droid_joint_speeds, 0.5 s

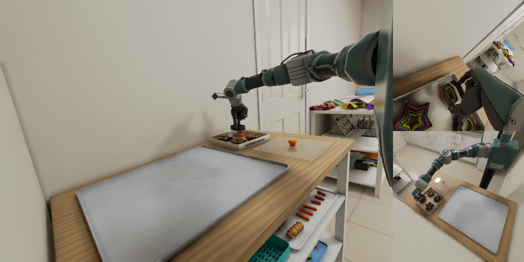R joints 96 54 -109 48 67 -70 77, 633 -587 936, 0 1 -100, 25 -97 -1, 35, tips 15 11 124, 15 77 125, 6 44 63, -11 43 56, -22 42 51. Torso joints 660. Base. Camera 128 314 1147, 65 -73 -21, -75 -65 -12

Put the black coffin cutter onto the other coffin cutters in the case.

[-0.09, -0.08, 0.02, -0.17, 0.02, 0.02, 0.02, 0.80, 0.000, 0.000, 0.000, 0.000, 0.000, 0.000, 0.000, 0.000, 0.000, 0.000, 0.000, 0.000, 0.000, 0.000, 0.000, 0.000, 0.000, 0.000, 0.000]
